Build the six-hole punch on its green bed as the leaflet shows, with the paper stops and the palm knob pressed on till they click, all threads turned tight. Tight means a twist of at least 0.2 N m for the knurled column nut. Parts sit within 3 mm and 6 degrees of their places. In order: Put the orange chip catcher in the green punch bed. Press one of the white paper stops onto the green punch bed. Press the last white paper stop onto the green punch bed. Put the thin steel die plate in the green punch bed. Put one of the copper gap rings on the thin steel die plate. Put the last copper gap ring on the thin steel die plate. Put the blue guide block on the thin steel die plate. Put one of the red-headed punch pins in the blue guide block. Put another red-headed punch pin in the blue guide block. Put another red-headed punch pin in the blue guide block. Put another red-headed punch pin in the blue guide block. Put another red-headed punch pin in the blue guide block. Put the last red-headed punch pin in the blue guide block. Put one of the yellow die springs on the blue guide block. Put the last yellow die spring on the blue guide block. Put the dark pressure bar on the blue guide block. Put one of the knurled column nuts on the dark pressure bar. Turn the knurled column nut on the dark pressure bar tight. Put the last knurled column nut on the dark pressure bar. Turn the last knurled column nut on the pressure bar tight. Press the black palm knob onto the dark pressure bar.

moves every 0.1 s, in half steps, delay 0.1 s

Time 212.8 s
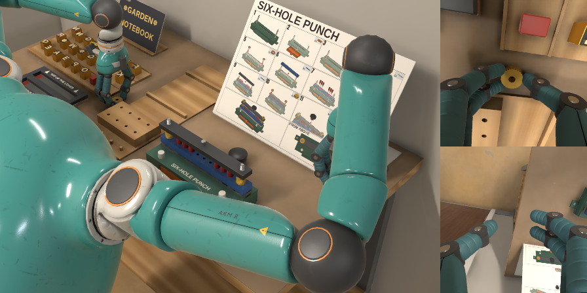C540 R555677439500600499413500550040t500471646i512528646m488528646e536649374 L436726567499600500561500579020t500519646i512482647m488482647e363656576

Lt500489496i500505498m500507498
Li500506498
Lm500507498
Lt500491497
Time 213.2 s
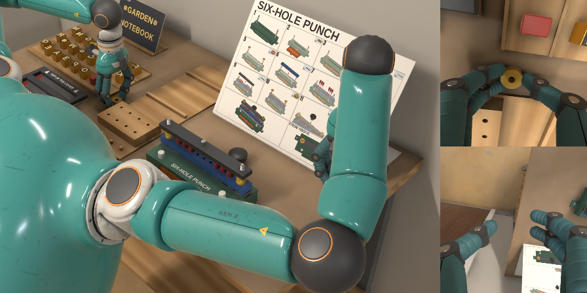C540 R555677439500600499413500550040t500471646i512528646m488528646e536649374 L435726567499600500561500579018t500518645i512482646m488482646e362656575

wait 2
L500488500
L500472500
L506450495500498500500
L513434485500496500500
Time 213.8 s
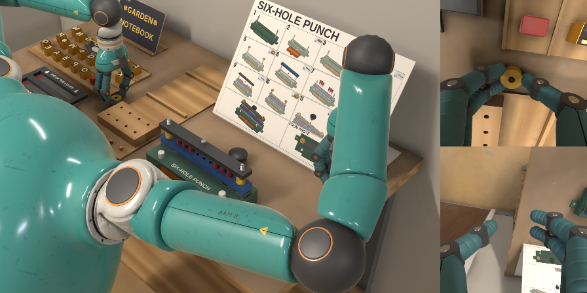C540 R555677439500600499413500550040t500471646i512528646m488528646e536649374 L435722567499600500561501579018t500518645i512482646m488482646e362654575

L525428471500492500500e528476502
L537432458500488500500
L548444446500484500500
L555456436500482500500
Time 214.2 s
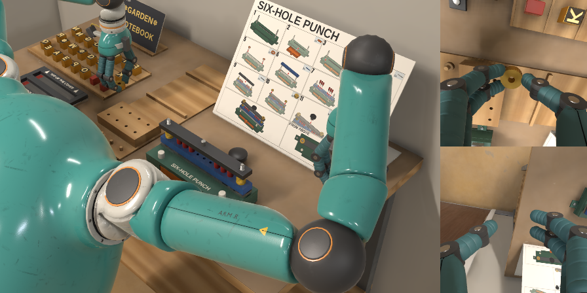C540 R555677439500600499413500550040t500471646i512528646m488528646e536649374 L442707560500600500555500584018t500518645i512482646m488482646e371650577

L560466429500482500500
L565474426498480499500
L568482421498478499500e598478496
L568486421500478500500e605476486
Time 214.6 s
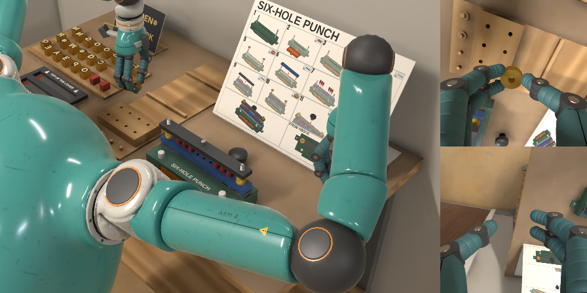C540 R555677439500600499413501550040t500471646i512528646m488528646e536649374 L453701547500600500544500590018t500518645i512482646m488482646e386648578

L569488419500478500500e605478479
L569488419498478499500e601480471
L570488418498476499500e600480463
L569488419500476500500e594480456
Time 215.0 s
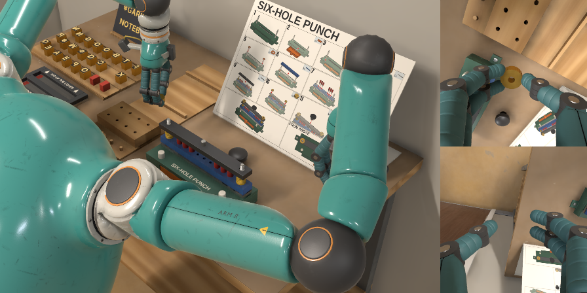C540 R555677439500600499413501550040t500471646i512528646m488528646e536649374 L471698527499600500527500596018t500518645i512482646m488482646e415641571

L569488419500478500500e591478447
L568488418498478499500
L569488416498478499500
L570488418501478498500
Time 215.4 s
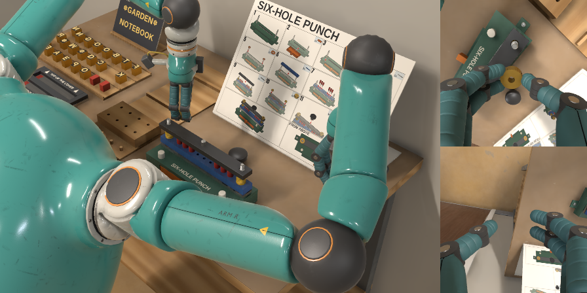C540 R555677439500600499413501550040t500471646i512528646m488528646e536649374 L484695512499600500512500599018t500518645i512482646m488482646e430638562

L570488418501478498500
L569488419498478499500
L568490421498478499500
L566492424500478497500
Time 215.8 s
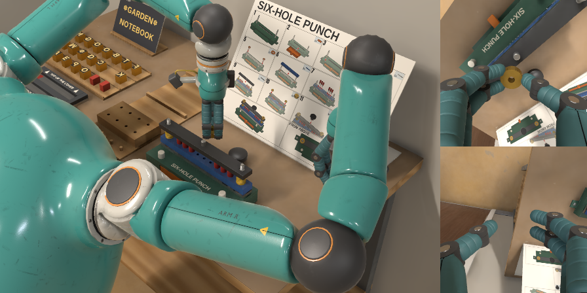C540 R555677439500600499413501550040t500471646i512528646m488528646e536649374 L501692492499600500493500600018t500518645i512482646m488482646e450635541

L556508434500482497500
L542524451501486498500
L523528475
L509522491498498499500
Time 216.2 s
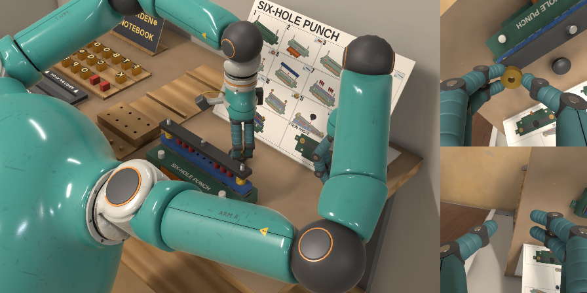C540 R556677439500600499413501550040t500471646i512528646m488528646e536649374 L512695480499600501481499598018t500517645i512482646m488482646e457637529

L500514500
hold
L500500500
hold
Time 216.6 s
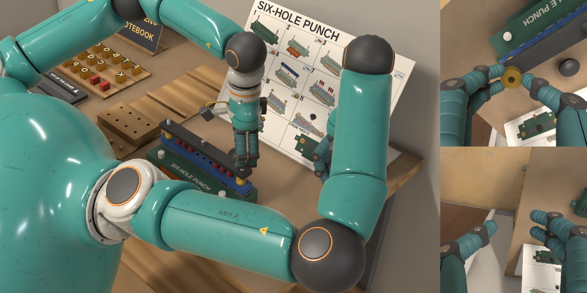C540 R555677439500600499413500550040t500471646i512528646m488528646e536649374 L513698479500600500480500598018t500517645i512482646m488482646e458638529

hold
L500502500
L500504500
L500506500
L502506501t500492498i500507498m500508497
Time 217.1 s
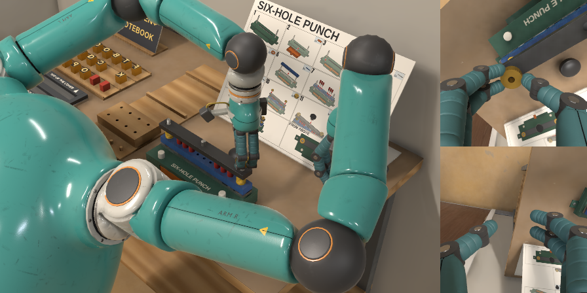C540 R555677439500600499413500550040t500471646i512528646m488528646e536649374 L513698479500600500480500598018t500517645i512482646m488482646e458639529

L502504501
L502502501
L500502500
L498502499
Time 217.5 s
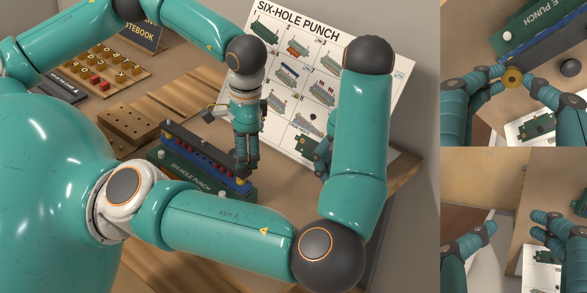C540 R555677439500600499413500550040t500471646i512528646m488528646e536649374 L513699479500600500480500598018t500518646i512483646m488482646e458639530

hold
L500502500
L500506500
L500510500
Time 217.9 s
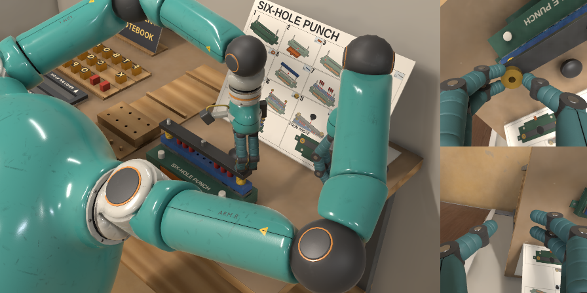C540 R555677439500600499413500550040t500471646i512528646m488528646e536649374 L513700479500600500480500598018t500518646i512483646m488482646e458639530

L500508500
L500504500
hold
hold
L500504500
L500506500
hold
L500506500
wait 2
L500504500500516500500t500489496i500507498m500508498
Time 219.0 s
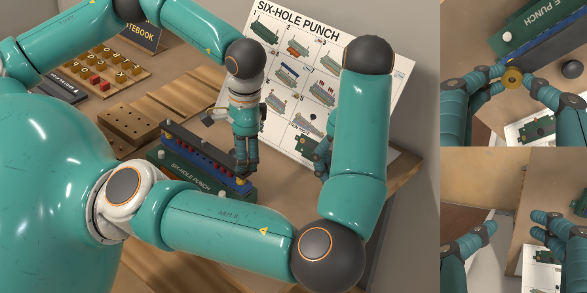C540 R555677439500600499413500550040t500471646i512528646m488528646e536649374 L513701479500600500480500598018t500518646i512483646m488483646e458640530

L500500500500534500500t500486494i500509497m500510497
L501500498500556500500
L501502498500576500500t500485494i500510497m500511496
L501502498500594500500
